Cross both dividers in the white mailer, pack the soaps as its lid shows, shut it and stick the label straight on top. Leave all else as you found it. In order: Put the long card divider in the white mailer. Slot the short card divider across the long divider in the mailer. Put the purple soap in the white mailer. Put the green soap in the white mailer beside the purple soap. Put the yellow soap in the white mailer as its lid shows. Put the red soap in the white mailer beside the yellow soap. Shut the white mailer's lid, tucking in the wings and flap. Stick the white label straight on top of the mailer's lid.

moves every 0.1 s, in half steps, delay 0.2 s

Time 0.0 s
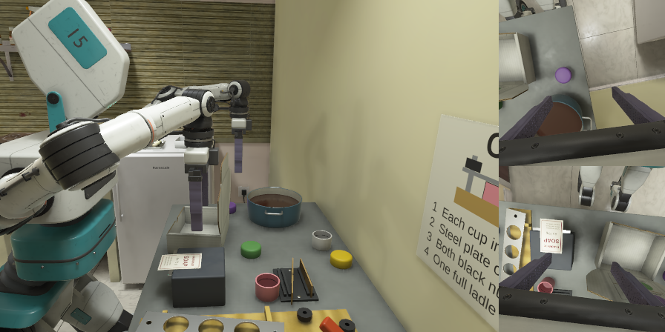C517 R473588433500600500496500600128e441533367 L492586535500600500497500600128e426532569

hold
R500496500 L500496500
R500484500e500484500 L500484500e500484500
R500468500e500466500 L500468500e500466500
R500456500e500458500 L500456500e500458500
R500448500e499456502 L500448500e501456498
R500450500e499456502 L500450500e501456498
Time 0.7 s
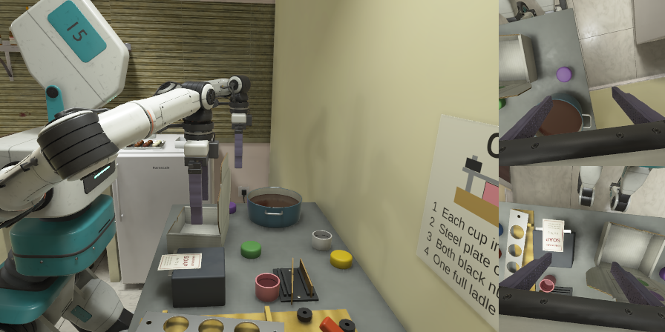C517 R473582433500600500496500600128e440527367 L492580535500600500497500600128e426526569

R500456500e500458500 L500456500e500458500
R500460500e500458500 L500460500e500458500
R500462500e500458500 L500462500e500458500
R500462500e500460500 L500462500e500460500
R500462500e500462500 L500462500e500462500
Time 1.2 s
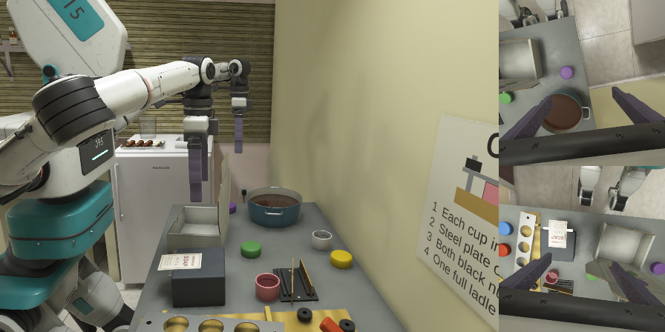C517 R473569433500600500496500600128e440515367 L492567535500600500497500600128e426514568

R500468500e501464498 L500468500e499464502
R500482500e502472497 L500480500e500472504
hold
R500500500
hold
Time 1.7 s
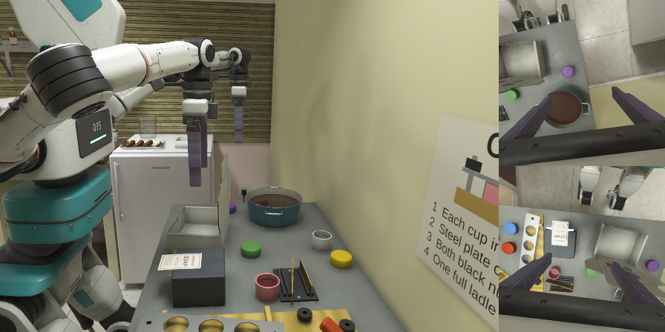C517 R473562433500600500496500600128e441507367 L492560535500600500497500600128e426506569

hold
hold
R515504495501512503460 L500500500
R527510490502522504460
R536514487501530505460
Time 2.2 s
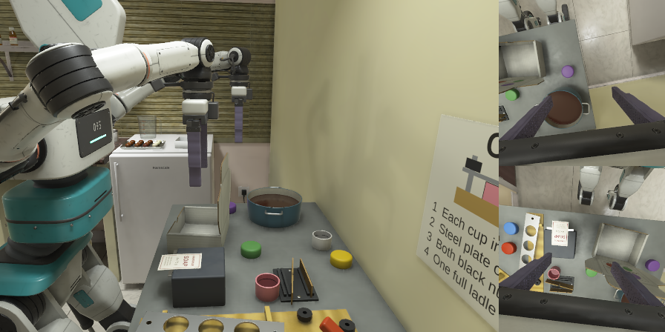C517 R474562433499600500500500600128e441508367 L492560535500600500497500600128e426506569

R541514485501534505460
R541516485501534505460
R541516485502536504460
R540516487502536504460
R540518487504534505471
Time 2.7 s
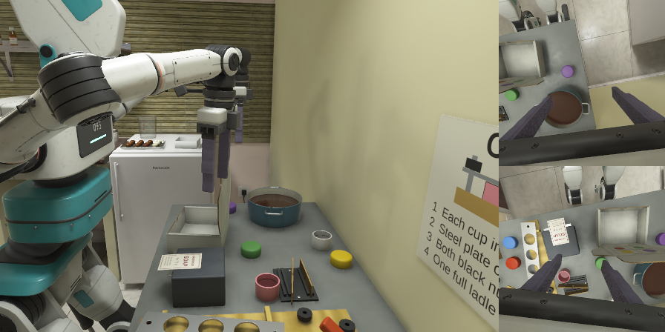C517 R485567429494600503531499595063e443511368 L492560535500600500497500600128e426506569

R540518487504534505500
R540520487502536504500
R540520487502536504500
R540522487504534505500e507508509
R539522489505534503500
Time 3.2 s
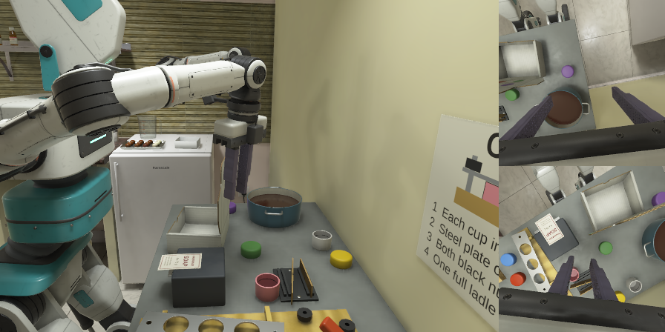C517 R496572425491599509562498579034e446515370 L492560535500600500497500600128e426506569

R539524489505536503500
R538526488505536503500
R538526488505534503500
R538528490505534503500
R538528490506536501500
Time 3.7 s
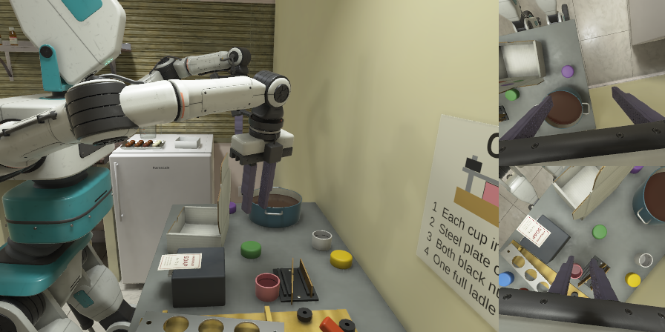C517 R507579422491598517584498554034e449519372 L492560535500600500497500600128e426506569

R537530489504536500500
R537530489504536500500
R536530491506534501500
R538530490506534501500
R538532490506536501500
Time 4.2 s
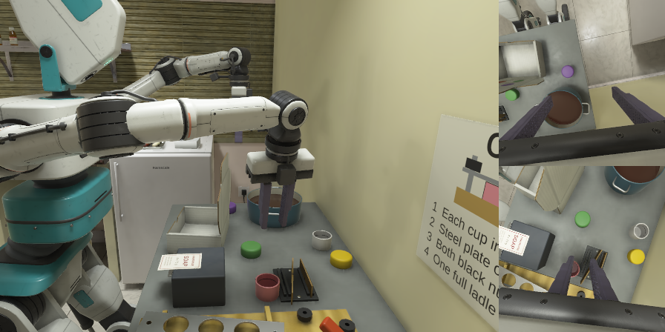C517 R517587419496597525598498522034e451525373 L492560535500600500497500600128e426506569

R537536489506534501500
R534552490506532501500
R528564491504528500500
R519560495503516499500
R509548496501508498500
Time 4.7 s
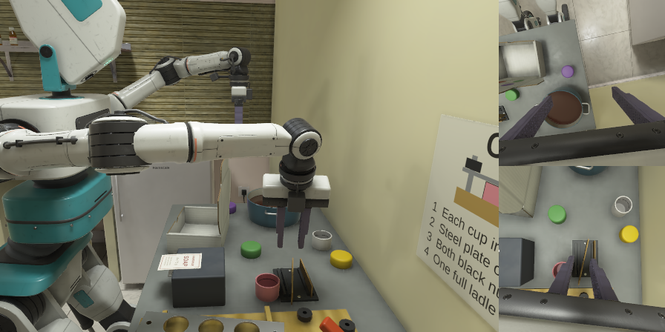C517 R527600417503595530600500490034e453533374 L492560535500600500497500600128e426506569

R503526499500502500500
hold
hold
hold
R498514499500500500486
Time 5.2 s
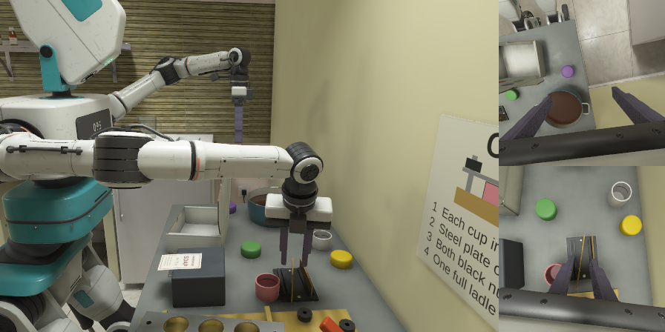C517 R528607416504595531599500487034e453536375 L492560535500600500497500600128e426506569

R498528499
R498536499
R500536500
R500532500
R500526500501500498480
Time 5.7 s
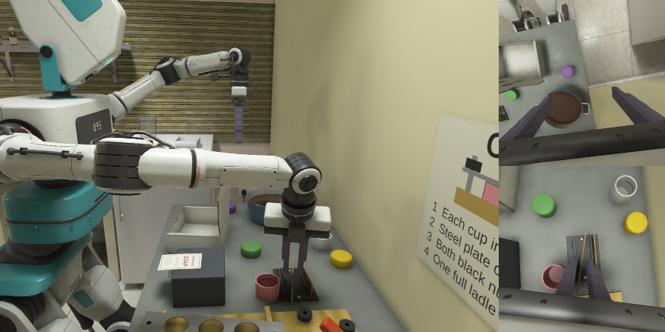C517 R528614416504595531599500487020e454540374 L492560535500600500497500600128e426506569

R500516500
R500508500
hold
hold
R500492500
R500472500
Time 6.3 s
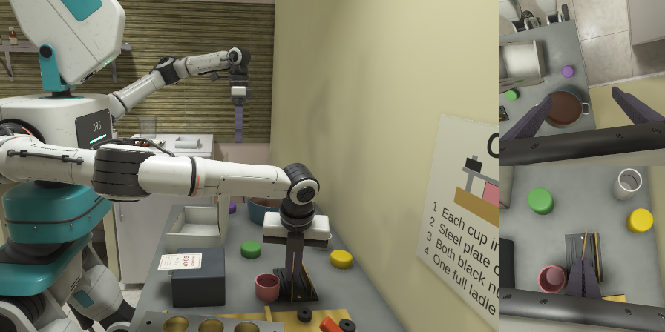C517 R528617416505595531599499487002e453542374 L492560535500600500497500600128e426506569

R500440500e501460503
R496418500e495450497
R479412499e486450477
R457420498499502502500e469450454
R429448497500504500500
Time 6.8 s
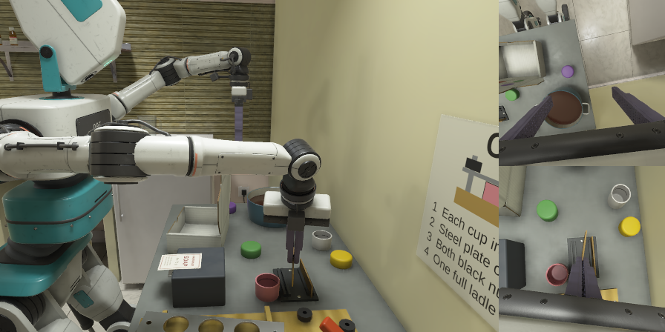C517 R526600416505595531599499487002e452532371 L492560535500600500497500600128e426506569

R409476497500504500500
R399494498500504500500
R396498498500504500500
R394498497500504500500
R394498497500506500500
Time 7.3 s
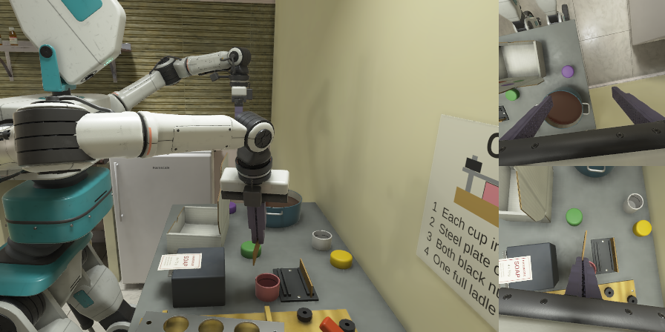C517 R501593415508595530598497483002e436524350 L492560535500600500497500600128e426506569

R395498500500506500500e439496450
R394496502500504500500e441498458
R396496503500504500500e444504462
R400496503499504502500
R419496503501504503500
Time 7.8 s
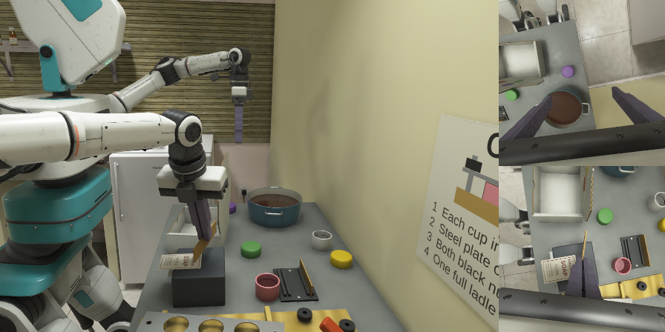C517 R472592416512595529597495478002e419524336 L492560535500600500497500600128e426506569

R440498503
R468500502499502502500
R490500501
R500500500
hold
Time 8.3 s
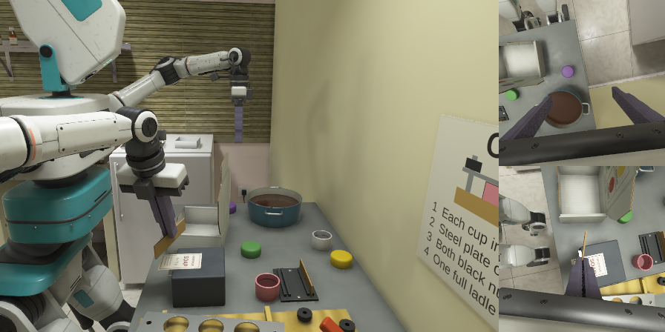C517 R459591416512595529597495475002e412526332 L492560535500600500497500600128e426506569

B500500501
B503500510
B507500526
L501502503 B511500543
R502500504 B514501552
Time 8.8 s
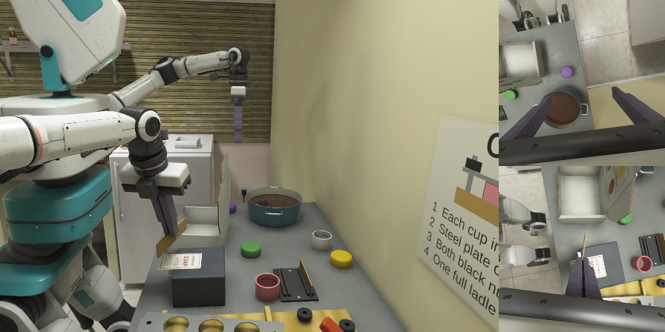C517 R461591419511595529598495479002e418526334 L491560540500600500493500600128e423506571

B514501552
B511500541
B506500523
R498500496
L499498497
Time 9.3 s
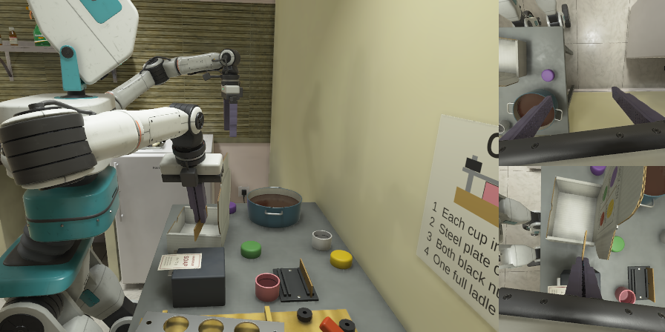C517 R473591437506595530600496495002e445525345 L482561560500600500477500597128e411506580

R499500497501500498500
hold
hold
hold
R487502511
R470504526
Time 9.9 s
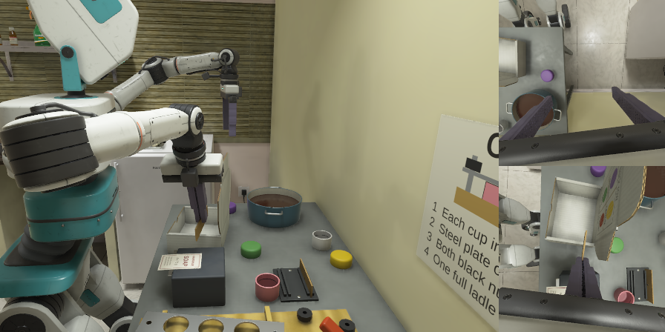C517 R473591436506595531600495495002e444526344 L482560560500600500477500597128e411506579

R458506547
R454508566
R464510579e556460571
R482510589e560458587
R498508592e557468595
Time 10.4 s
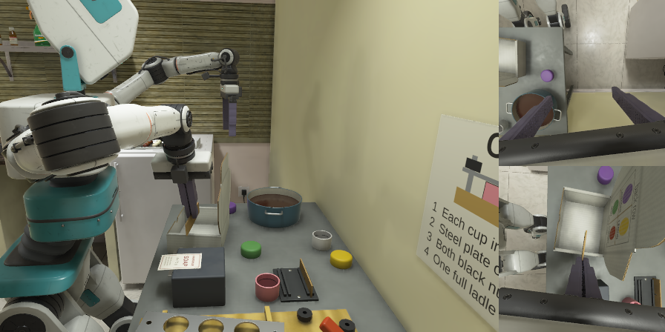C517 R464593448507595530600495495002e454519356 L482560560500600500477500597128e411506579

R512506589e549480590
R516504570e533490569
R513504548e520496545
R509502524
hold
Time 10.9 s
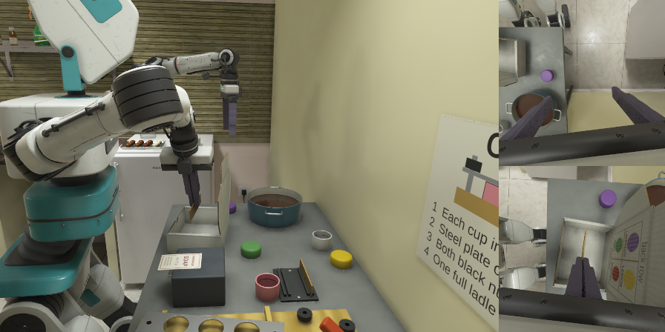C517 R465595470506595530600495495002e466513378 L482560560500600500477500597128e411506579

hold
hold
hold
R498520496
R497544493
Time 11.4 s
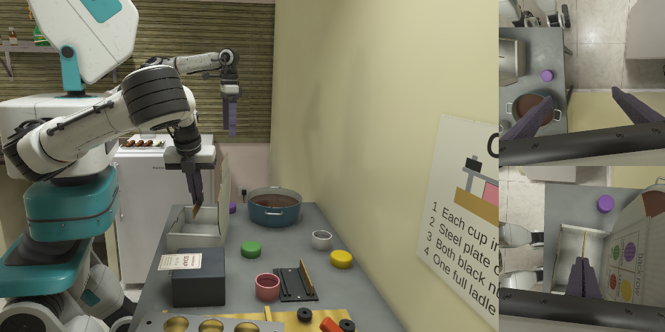C517 R465595472506595531600495495002e466513378 L482560560500600500477500597128e411506579

R499564495
R498572496
R498568496500498500500e513528513
R499556497e511524513
R500540500e508518510
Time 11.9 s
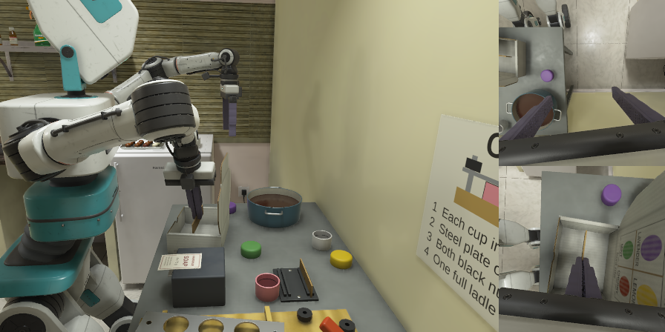C517 R464610471506595531600496495002e469521380 L482560560500600500477500597128e411506580

R500528500500500500516
R500514500
hold
hold
hold
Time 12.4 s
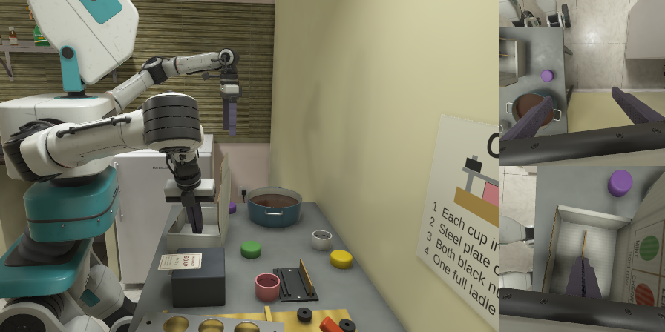C517 R464617471506595531600495496002e471524382 L482560560500600500477500597128e411506579

hold
hold
hold
hold
hold
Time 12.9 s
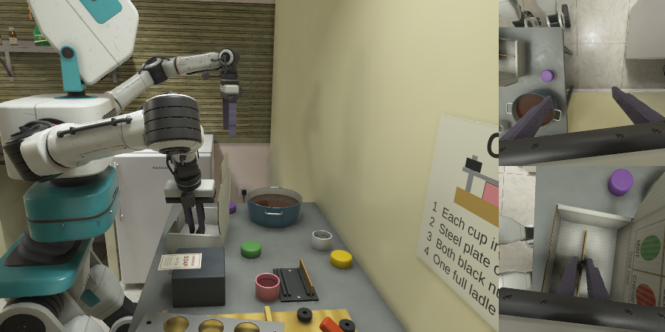C517 R464618471506595531600496496018e471524382 L482560560500600500477500597128e411506579

hold
hold
hold
hold
hold
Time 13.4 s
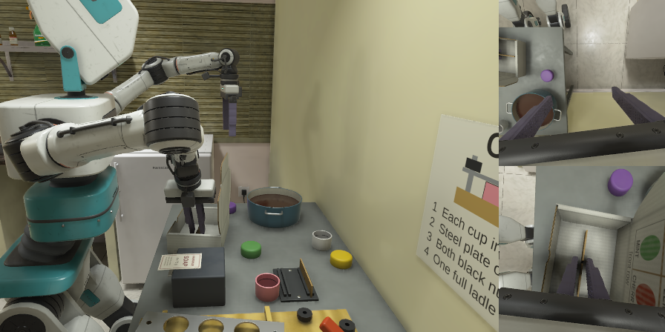C517 R464618471506595531600496496018e471524382 L482560560500600500477500597128e411506579

hold
hold
hold
hold
hold
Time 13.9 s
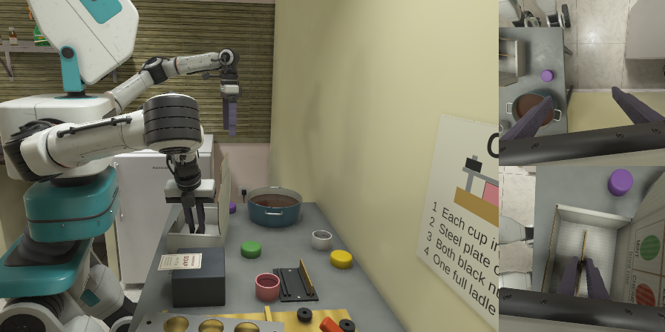C517 R465618471506595531600495496018e471524382 L482560560500600500477500597128e411506579

R500484500 L501512487501502498460
R500466500 L501528471500506496460
R497452501 L501546452500510493460
R493442500 L501558440500514493500
R484424500 L502564434501514491500
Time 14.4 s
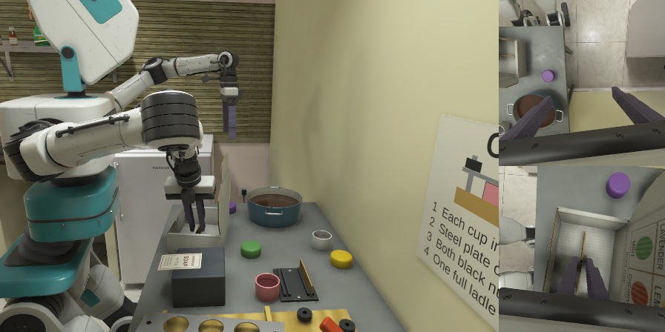C517 R464613471506595531600495495018e469521380 L483565555502600500480500598128e411508580

R477414491499500502516e474454482 L503566429501514491466e514508497
R480436460495500501500 L503564429501516491500e519508492
R487466425490498501500 L503566429499516490500e522512490
R497488403489496503500 L503566429499514490500
R504502393487496502500 L502568434500514493500
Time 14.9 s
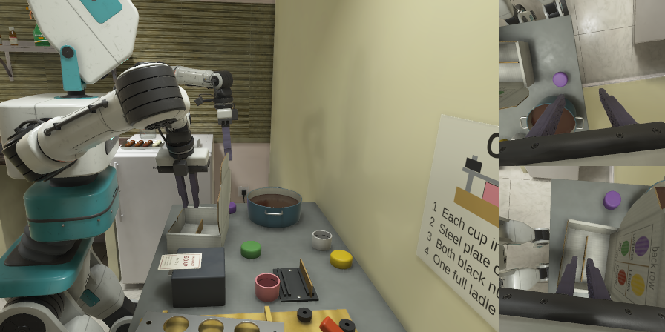C517 R460594465506596528600495496034e461512370 L483583536511599501495500600074e416511579

R514508392485498502500 L501574447500512493500
R527508397485496502500 L501578463499508495500
R548506408483496501500e466522456 L500564481499504497500
R571506421483496501500e484510481 L500546493
R589506441483496501500e507502504 L500524500
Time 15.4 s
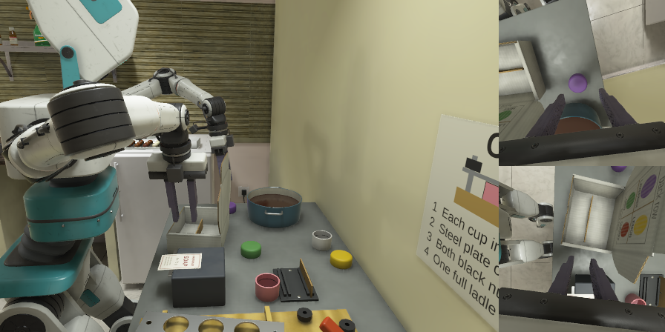C517 R464594436503598517600497500034e449521350 L483603522517599499505500600074e424517575

R599506459483498501500e526494527
R604506471484498500500e534492537
R605504477485496498500e537490543
R607504478485496498500e538490549
R607504478487498499500e540494554
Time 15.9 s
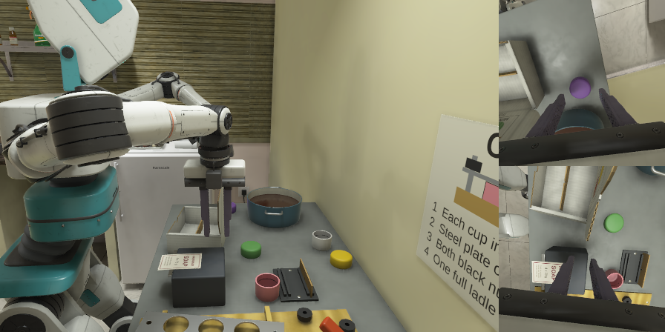C517 R489595424501600503600499504034e455520356 L483607521517599499505500600074e424518575

R607506478487498499500e541498557
R607504478485496498500e541500564
R607504478485496498500e541506569
R606508479488496497500e540514573
R590526482488496497500
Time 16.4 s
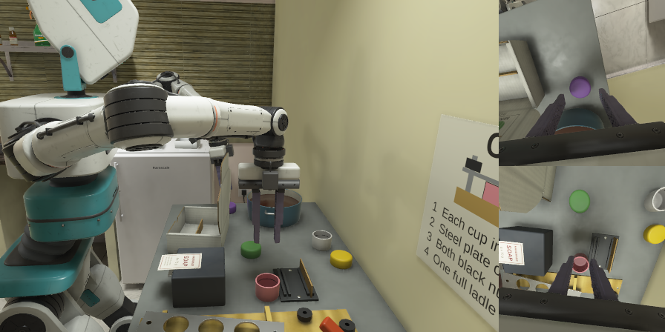C517 R518596418500600491600500507034e466520373 L483607521517599499505500600074e424518575

R571544487490498497500
R545552492
R519548495497500498500
R507528497
R503510499
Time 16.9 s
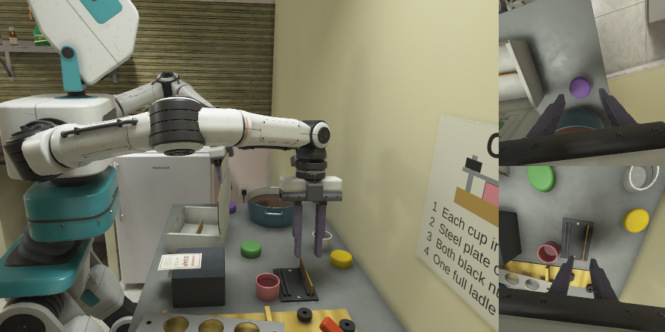C517 R536605414501599484600501509034e473527386 L483607521517599499505500600074e424518575

hold
hold
R498514499498500499486 L502514497500500500494
R498528499 L503526495e510508495
R499536497500498500500 L502536497e510508495
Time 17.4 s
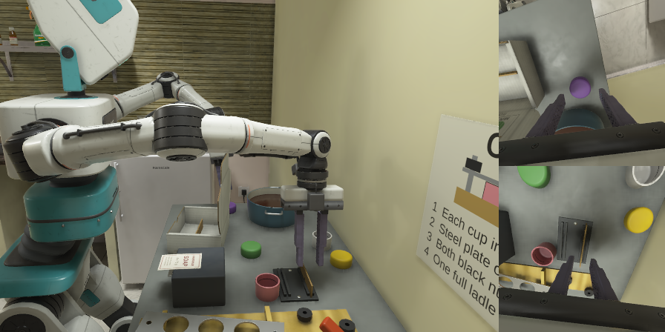C517 R536607414501599483600500509034e473528386 L483607521517599499505500600074e425519575

R501536498 L501538498
R500530500 L501534498
R499526502 L502526501
R500516500 L500516500
R500508500 L498508499
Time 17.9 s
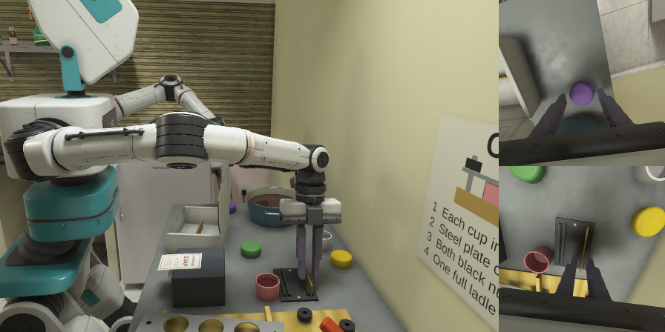C517 R536616414502598482600500509020e474532386 L484617521517599499505500600068e427522574

hold
hold
R500500500500500500480 L500500500500500500472
hold
hold
hold
